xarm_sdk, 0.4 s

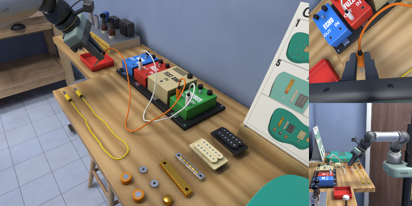R 524 535 132, 55 -10 -83, -53 -81 -25, 13. Camera 266 -128 458, 46 65 -60, 82 -58 0
arm.set_servo_cartesian([524.2, 535.1, 132.4, -163.3, -30.0, -41.5])
arm.set_gripper_position(98)

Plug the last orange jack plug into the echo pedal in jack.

arm.set_servo_cartesian([580.6, 546.1, 139.4, -168.7, -58.2, -21.4])
arm.set_gripper_position(1)
